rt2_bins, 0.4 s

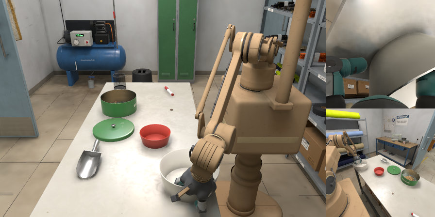R 377 565 39, 7 -33 -94, 17 -93 33, 48, tips 0 -35 110, 29 17 110, -30 17 110. Camera 474 1197 663, 1 -89 -45, -100 -1 0

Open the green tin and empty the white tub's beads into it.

0 127 132 149 128 128 128 160 128 128 128 128 128 128 128 128 128
